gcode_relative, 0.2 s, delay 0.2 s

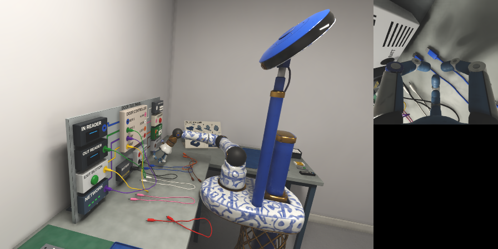R 585 -201 51, 50 15 -85, -82 -22 -52, 23, tips 0 -20 133, 17 10 133, -17 10 133. Base. Camera 137 1055 663, 19 -95 -24, -97 -22 8

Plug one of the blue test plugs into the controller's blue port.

G91 G1 X8.1 Y1.1 Z-11.2 A0.0 B0.0 C0.5 S23.0
